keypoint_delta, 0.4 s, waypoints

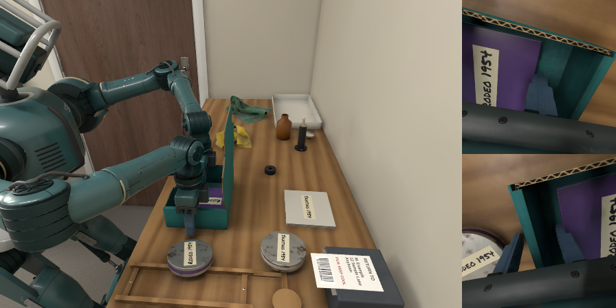R -108 521 540, -1 100 -7, 9 7 99, 49. L -99 523 708, -1 100 0, 7 0 100, 0. Base. Camera 539, -1 50 86, 100 2 0

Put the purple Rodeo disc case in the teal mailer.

R499490494501501500502500509 L500488505500501496500500496 B500500500
